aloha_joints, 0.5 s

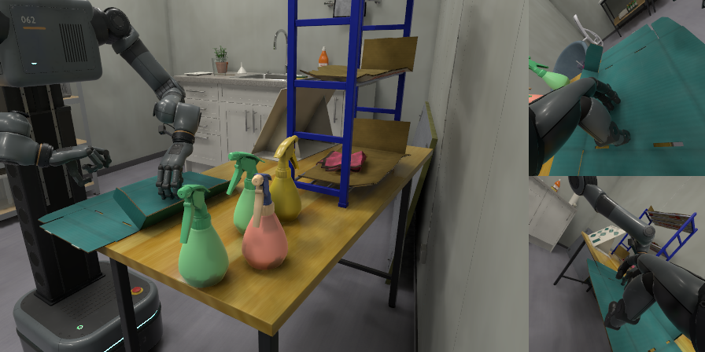R joints -40 27 -26 135 66 -38 -66, 287 -37 59, 26 47 -84, 42 73 54, 29, tips 17 16 108, 27 78 109, 6 44 75, -13 40 66. L joints 16 35 -42 106 52 -58 -27, 476 64 18, 1 0 -100, -34 94 0, 54, tips 17 -11 123, 27 -83 124, 6 -79 124, -16 -82 121. Torso joints 680. Base. Camera 1250 -613 413, -53 78 -34, 83 56 -1
[0.272, 0.617, -0.738, 1.844, 0.906, -1.006, -0.468, 0.56, 0.017, -0.011, 0.123, 0.027, -0.083, 0.124, 0.006, -0.079, 0.124, -0.016, -0.082, 0.121, -0.703, 0.477, -0.455, 2.361, 1.145, -0.665, -1.155, 0.30, 0.017, 0.016, 0.108, 0.027, 0.078, 0.109, 0.006, 0.044, 0.075, -0.013, 0.040, 0.066, 0.680, 0.000, 0.000, 0.000]

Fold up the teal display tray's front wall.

[0.264, 0.610, -0.748, 1.805, 0.910, -0.981, -0.495, 0.40, 0.017, -0.018, 0.123, 0.027, -0.080, 0.124, 0.006, -0.080, 0.124, -0.016, -0.082, 0.121, -0.578, 0.422, -0.492, 2.126, 1.252, -0.615, -1.296, 0.30, 0.017, 0.016, 0.108, 0.027, 0.078, 0.109, 0.006, 0.044, 0.075, -0.013, 0.040, 0.066, 0.678, 0.000, 0.000, 0.000]
